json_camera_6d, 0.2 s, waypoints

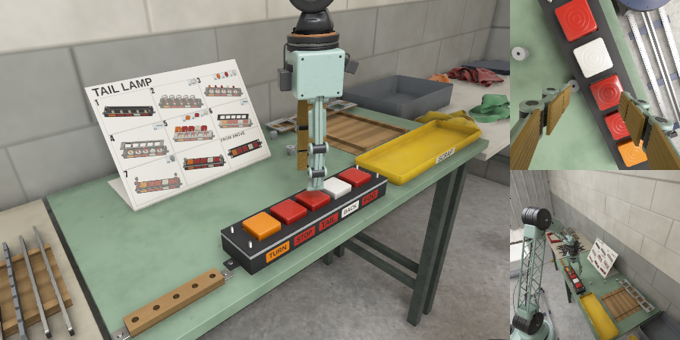R 112 -2 718, 5 89 46, 11 46 -88, 79. Base. Camera 444, -5 -88 -46
{"arm": {"position": [0.112, -0.002, 0.718], "rotation": [0.993, -0.092, 0.072, 0.106, 0.455, -0.884], "gripper": 0.079}, "base": [0.000, 0.000, 0.000]}

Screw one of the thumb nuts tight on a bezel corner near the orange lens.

{"arm": {"position": [0.108, -0.010, 0.733], "rotation": [0.979, 0.053, -0.195, -0.197, 0.466, -0.863], "gripper": 0.069}, "base": [0.000, 0.000, 0.000]}
